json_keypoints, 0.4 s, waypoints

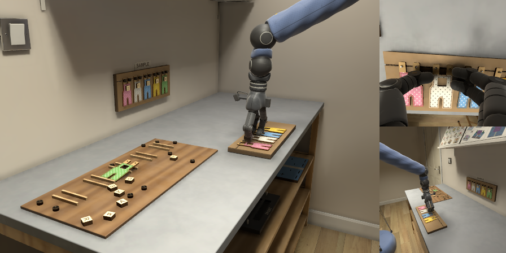R 717 -563 25, 6 -2 -100, 7 -100 2, 36, tips 0 -30 159, 15 28 160, -15 28 160. Base. Camera 283 590 418, 50 -82 -28, -85 -52 1
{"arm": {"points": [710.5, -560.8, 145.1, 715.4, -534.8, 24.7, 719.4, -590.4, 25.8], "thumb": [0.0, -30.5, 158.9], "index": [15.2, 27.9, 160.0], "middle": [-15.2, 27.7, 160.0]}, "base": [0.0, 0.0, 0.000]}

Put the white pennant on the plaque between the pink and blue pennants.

{"arm": {"points": [709.4, -560.2, 142.8, 715.0, -541.6, 22.6, 717.9, -582.6, 23.4], "thumb": [0.0, -28.4, 158.3], "index": [15.2, 26.4, 159.9], "middle": [-15.2, 25.8, 159.5]}, "base": [-0.1, 0.0, 0.000]}
